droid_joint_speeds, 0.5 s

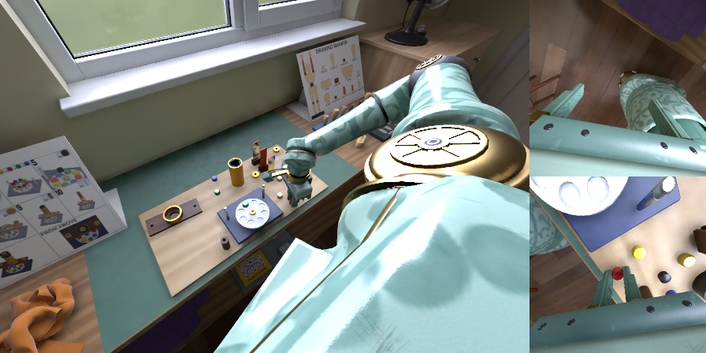R joints 69 87 -105 119 -134 62 -33, 295 -425 752, 0 0 -100, 85 -53 0, 19. L joints -19 6 8 122 47 -116 35, 243 297 673, 0 0 -100, 0 -100 0, 110. Torso joints 294. Base. Head -52 49. Camera 131 -62 1326, 40 -52 -76, -79 -61 0

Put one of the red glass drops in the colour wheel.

[0.11, -0.04, 0.13, 0.16, -0.03, 0.32, 0.23, 0.88, 0.00, 0.00, 0.00, 0.00, 0.00, 0.00, 0.00, 0.00, 0.000, 0.000, 0.000, 0.000, 0.00, 0.00]
